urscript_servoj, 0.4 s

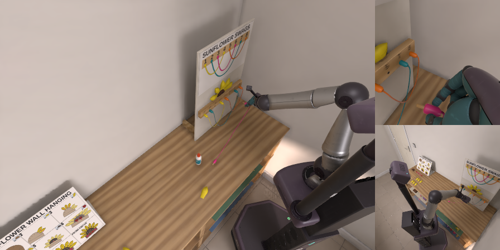R joints -12 19 18 112 106 -37 -37, 554 169 1148, 36 32 -88, 67 -74 0, 4, tips 16 33 124, 16 60 125, 6 43 67, -10 42 61, -21 40 55. Torso joints 802. Base. Camera -260 686 2096, 61 -12 -79, -20 -98 -1
servoj([-0.2100, 0.3324, 0.3224, 1.9558, 1.8517, -0.6375, -0.6434])
rq_move(244)
set_thumb([0.016, 0.033, 0.124])
set_index([0.016, 0.060, 0.125])
set_middle([0.006, 0.043, 0.067])
set_ring([-0.010, 0.042, 0.061])
set_little([-0.021, 0.040, 0.055])
set_torso([0.802])
set_base([0.000, 0.000, 0.0000])

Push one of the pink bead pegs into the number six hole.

servoj([-0.1789, 0.6066, 0.2275, 1.6702, 1.8349, -0.6692, -0.6313])
rq_move(253)
set_thumb([0.016, 0.036, 0.123])
set_index([0.016, 0.058, 0.124])
set_middle([0.006, 0.044, 0.068])
set_ring([-0.010, 0.042, 0.060])
set_base([0.000, 0.000, 0.0004])
